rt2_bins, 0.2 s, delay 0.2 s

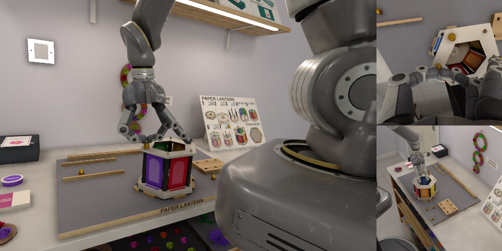R 480 -19 161, -5 -10 -99, -52 -85 11, 0, tips 0 -12 155, 30 116 164, 0 10 158, -30 113 166. Base. Camera 38 386 351, 58 -78 -21, -78 -61 10

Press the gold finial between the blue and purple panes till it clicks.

0 128 128 128 128 128 128 255 128 128 128 128 126 129 128 128 128 128 128 128 128 128 128
